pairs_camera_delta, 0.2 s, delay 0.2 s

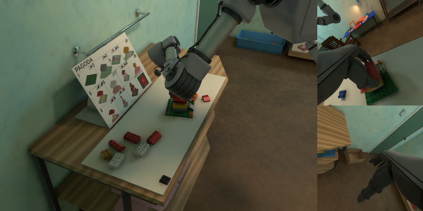R 643 -369 1505, 9 78 62, -36 -56 75, 96, tips 15 -12 123, 26 105 124, 5 106 125, -16 106 122, -40 102 103. L 97 -40 1277, -1 81 59, -99 -10 12, 57, tips 15 -10 125, 24 -83 125, 5 -83 125, -12 -43 55, -28 -41 50. Base. Camera 1583, 0 -81 -59

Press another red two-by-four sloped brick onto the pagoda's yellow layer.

R: thumb thumb_x=+0 thumb_y=+0 thumb_z=+0 index index_x=+0 index_y=+0 index_z=+0 middle middle_x=+0 middle_y=+0 middle_z=+0 ring ring_x=+0 ring_y=+0 ring_z=+0 | L: position x=+0 y=+4 z=+3 rotation rx=+0.7 ry=+0.9 rz=+0.0 grip=-15 thumb thumb_x=+3 thumb_y=-35 thumb_z=-7 index index_x=-1 index_y=+18 index_z=-2 middle middle_x=+0 middle_y=+16 middle_z=-3 ring ring_x=+0 ring_y=+0 ring_z=+0 little little_x=+0 little_y=+0 little_z=+0 | base forward=+0 left=+0 turn_left=+0.0
